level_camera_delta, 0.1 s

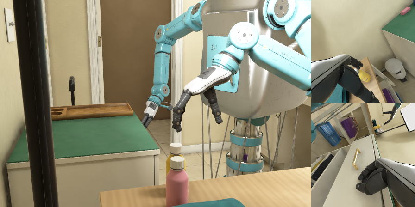R -66 459 1418, -48 87 -12, -7 -17 -98, 10, tips 15 34 124, 21 59 126, 4 59 125. L 102 222 746, 0 100 0, 92 0 40, 96, tips 15 12 123, 21 -106 124, 4 -106 125. Base. Camera 1185, 0 23 97, 100 1 0

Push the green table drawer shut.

R512496507500500500501t500500500i500500500m499502500 L500500500
